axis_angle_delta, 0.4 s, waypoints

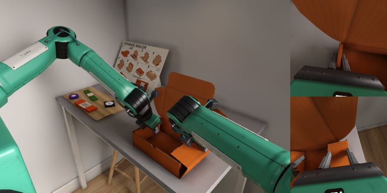R 611 -128 86, 55 8 -83, -2 -99 -11, 51. L 628 92 24, 50 7 -86, -3 -99 -10, 14. Base. Camera 122 -395 525, 62 65 -44, 72 -69 -2

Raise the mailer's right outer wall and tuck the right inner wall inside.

right position: 0.6 0.0 -0.5; rotation: 0.91 0.40 0.00 1.8; gripper: 5.5
left position: 0.6 0.0 -0.4; rotation: 0.99 0.10 0.02 0.1; gripper: 1.1
base: 0.1 0.0 0.1
